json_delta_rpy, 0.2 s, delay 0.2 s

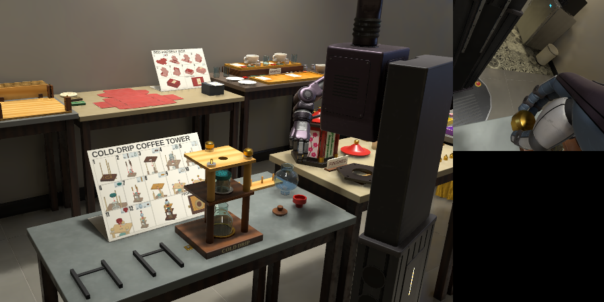R 279 -142 260, 1 0 -100, -50 87 0, 22, tips 12 19 105, 20 54 106, 5 55 105, -8 34 48, -18 34 44. Base. Camera -463 1128 777, 61 -72 -33, -76 -65 3

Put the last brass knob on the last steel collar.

{"arm": {"position": {"x": 17.6, "y": 45.6, "z": 29.5}, "rotation": {"roll": -0.2, "pitch": 0.0, "yaw": 2.6}, "grip": 0.09}}
